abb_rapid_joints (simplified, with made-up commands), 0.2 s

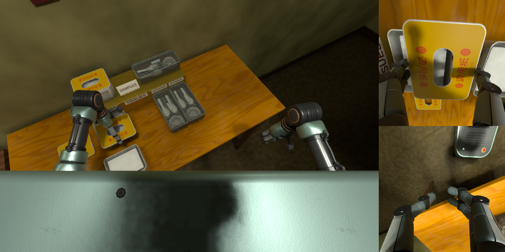R joints -11 31 110 31 -96 -85, 362 -361 145, 0 1 -100, -10 99 1, 23, tips 0 -20 146, 12 19 147, -12 19 147. L joints 2 21 95 20 -99 32, 423 354 123, -3 2 -100, -87 -50 2, 126, tips 0 74 146, 12 -70 147, -12 -70 147. Torso joints 945. Base. Head 0 65. Camera 112 -1 834, 42 0 -91, 0 -100 0
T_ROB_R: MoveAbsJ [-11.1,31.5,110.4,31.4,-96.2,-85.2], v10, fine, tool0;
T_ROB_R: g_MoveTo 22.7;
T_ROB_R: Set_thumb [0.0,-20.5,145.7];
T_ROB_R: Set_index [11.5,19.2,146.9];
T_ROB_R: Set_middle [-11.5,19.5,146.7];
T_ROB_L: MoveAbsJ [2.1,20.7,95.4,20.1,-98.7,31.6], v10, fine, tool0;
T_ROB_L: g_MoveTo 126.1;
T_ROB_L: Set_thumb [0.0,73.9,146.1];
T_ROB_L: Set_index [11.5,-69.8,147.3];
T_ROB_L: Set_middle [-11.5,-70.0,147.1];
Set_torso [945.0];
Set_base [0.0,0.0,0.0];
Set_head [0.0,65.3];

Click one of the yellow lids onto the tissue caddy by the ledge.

T_ROB_R: g_MoveTo 22.6;
T_ROB_R: Set_thumb [0.0,-21.0,145.8];
T_ROB_R: Set_index [11.5,19.3,146.9];
T_ROB_R: Set_middle [-11.5,19.3,146.6];
T_ROB_L: MoveAbsJ [5.8,22.6,88.5,22.1,-95.5,28.7], v200, fine, tool0;
T_ROB_L: g_MoveTo 111.8;
T_ROB_L: Set_thumb [0.0,64.0,149.7];
T_ROB_L: Set_index [11.5,-61.9,149.3];
T_ROB_L: Set_middle [-11.5,-63.7,149.3];
